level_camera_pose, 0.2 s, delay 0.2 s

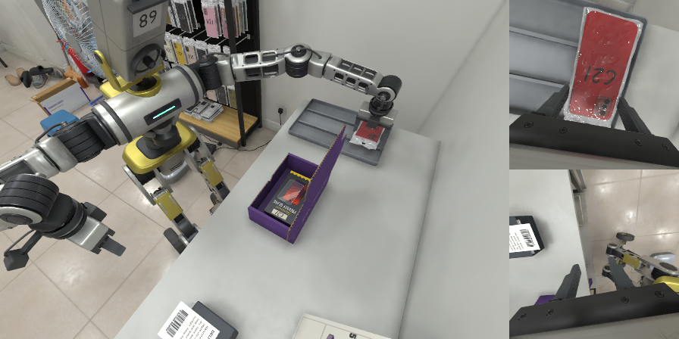R -342 501 200, 5 100 5, -91 2 42, 51. L 396 636 664, 9 99 14, 85 0 -53, 85. Base. Camera 702, -3 78 62, 100 4 0
R415625300505600505409502542051 L599659416509599514585500447085 B500500500

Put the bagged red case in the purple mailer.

R414625300 L580650417505600508584500446083
